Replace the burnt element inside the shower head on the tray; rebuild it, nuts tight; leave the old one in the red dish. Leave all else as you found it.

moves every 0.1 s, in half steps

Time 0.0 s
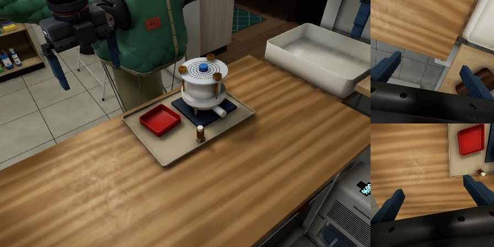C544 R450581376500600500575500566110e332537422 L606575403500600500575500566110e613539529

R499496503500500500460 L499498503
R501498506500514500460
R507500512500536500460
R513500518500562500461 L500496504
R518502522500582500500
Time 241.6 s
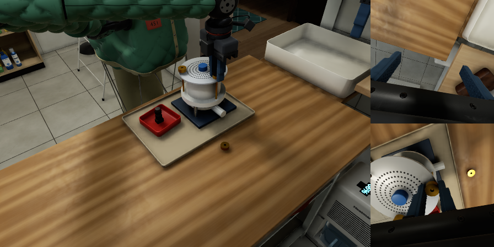C544 R522613417500600500540500408024e400539388 L606575404500600500575500566110e613539529

R502496503500618500500
R502496503500614500500e512470516
R502496503500616500500
R501496502500614500500e515468517
R501496502500616500500
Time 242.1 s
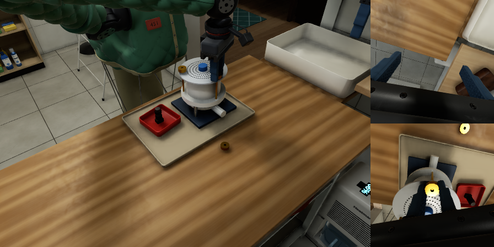C544 R522613417500600500441500420024e401529394 L606575404500600500575500566110e613539529

R501496502500616500500e516462523
R501496502500614500500
R501496502500616500500e522458529
R501496502500614500500
R501496502500618500500e528452535
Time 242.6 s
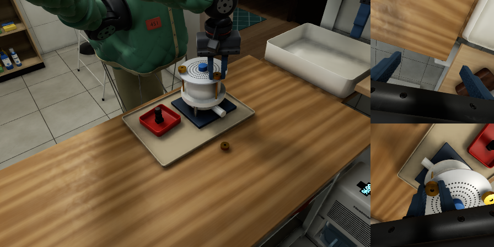C544 R522614417501600500401501511024e403516403 L606575404500600500575500566110e613539529

R501496502498616501500
R501496502498608501500e534452540
R501496502498570501500
R499496503500526500500
hold
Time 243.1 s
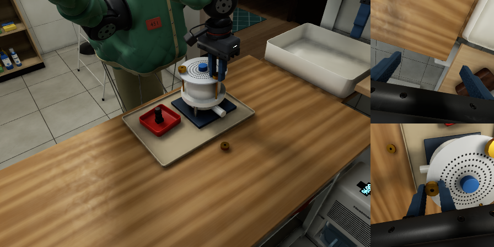C544 R522614417501600500434501575024e406506412 L607575404500600500575500566110e613539529

hold
R499496503500500500513
hold
hold
hold
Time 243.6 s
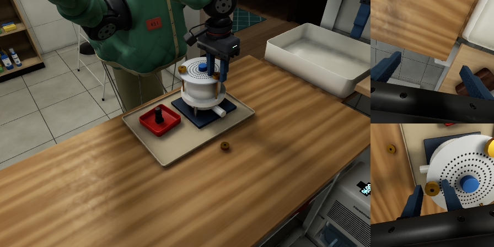C544 R522613417501600500434501575037e406506412 L606575404500600500575500566110e613539529

R501496502500492500500
R501496502500452500500
R499498503500410500500e498554450
R499498503500388500500e494566440
R499498503500386500500
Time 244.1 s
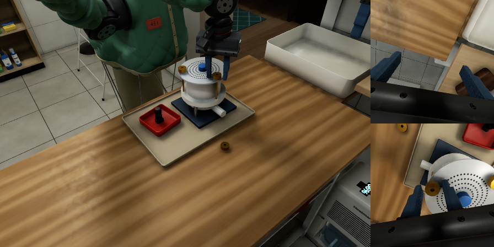C544 R522613417500600500402500521037e403514405 L606575403500600500575500566110e613539529

R499498503500386500500e501562451
R500498504500382500500
R500498504500386500500e503558458
R500496504499386498500
R499498503500386500500e504554465
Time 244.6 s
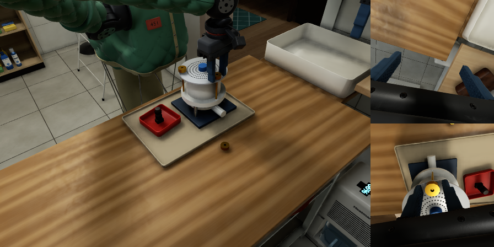C544 R522613417501600500433501426037e401527395 L607575404500600500575500566110e613539529

R499496503500384500500
R499498503500384500500e509550469
R502498503500386500500
R500498504500386500500e512546474
R499498503500384500500
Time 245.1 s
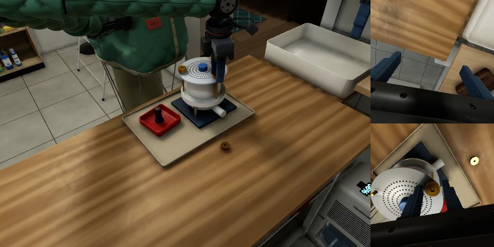C544 R522613417500600500531501405037e400538389 L607575404500600500575500566110e613539529

R499498503500386500500e509546476
R499496503500384500500
R499498503500384500500e511542479
R499496503500386500500
R502498503500384500500e512540481
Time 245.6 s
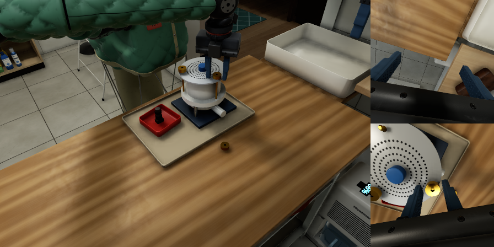C544 R522613417500600500598500480037e400547385 L606575403500600500575500566110e613539529

R502496503500384500500
R499498503500386500500e511538484
R499498503500390500500
R499500503500432500500
R502496503500474500500
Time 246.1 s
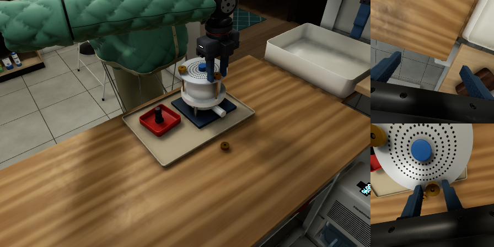C544 R522614417500600500581500558037e401553382 L606575403500600500575500566110e613539529

Re513512494
hold
R499498503
R499496503500500500477
hold
hold
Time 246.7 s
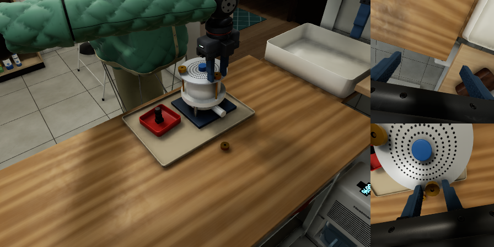C544 R522613417500600500581500559029e401554382 L606575403500600500575500566110e613539529

hold
R499498503498508501500
R499498503498546501500
R499498503500588500500e508484505
R499498503500610500500e508484505
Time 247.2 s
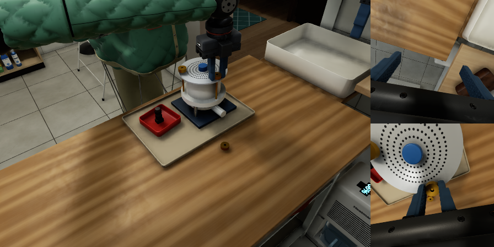C544 R522613417499600500596501529024e401551383 L606575404500600500575500566110e613539529

R499498503500614500500
R499496503500618500500e508476509
R499496503500618500500
R499496503500616500500e509478511
R499496503500614500500
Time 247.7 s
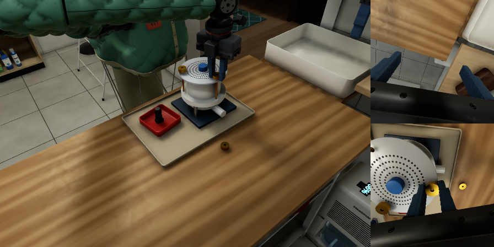C544 R522613417500600501574501432024e400544386 L606575404500600500575500566110e613539529

R499496503500616500500e512474512
R499496503500616500500
R499496503501616502500e513470513
R499496503501614502500e514472515
R499496503500616500500
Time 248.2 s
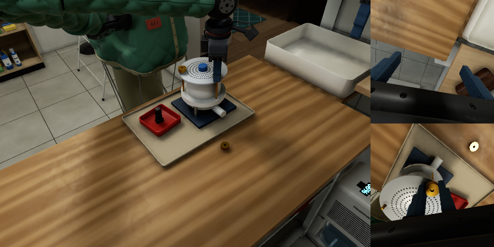C544 R522614417500600501479501402024e400535391 L607575404500600500575500566110e613539529

R500496504500618500500e517464520
R499496503500614500500
R499496503500616500500e518462522
R499496503500618500500
R499496503501618502500e524456528
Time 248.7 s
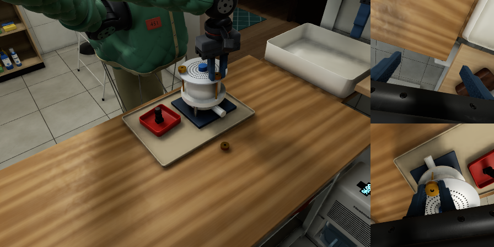C544 R522614417501600500404501471024e401522399 L606575404500600500575500566110e613539529

R499496503501614502500e525458529
R499496503500614500500
R499496503498614501500e533448539
R499496503499606503500
R501496502498568501500
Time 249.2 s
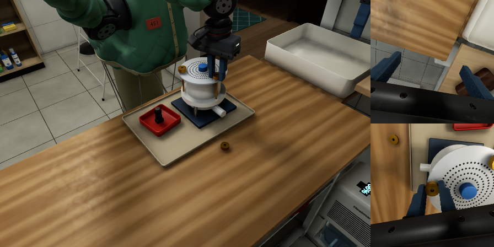C544 R522614417501600500425501566024e405508410 L606575404500600500575500566110e613539529

R501496502500526500500
hold
R499496503500500500500
R499496503500500500513
hold
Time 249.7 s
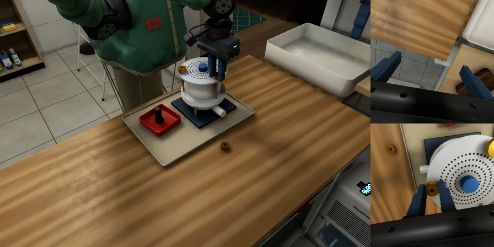C544 R522614417501600500434501575025e406506412 L606575403500600500575500566110e613539529

hold
hold
R501496502500492500500
R502496503500454500500e505536466
R500498504500412500500
